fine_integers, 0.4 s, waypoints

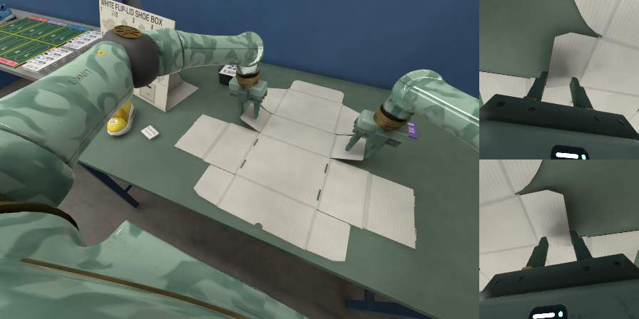R 626 -147 50, 0 6 -100, -2 -100 -6, 45. L 637 219 50, 1 -6 -100, -2 -100 6, 45. Base. Head 25 55. Camera 156 30 503, 52 24 -82, 42 -91 0
62559,-14662,5004,-30829,279,-24,4464,63699,21915,5009,30830,-322,127,4508,0,0,0,4355,9604

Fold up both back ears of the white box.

62478,-14963,7272,-29597,213,-66,437,63625,22255,7236,29602,-277,90,481,-4,0,2,4355,9604
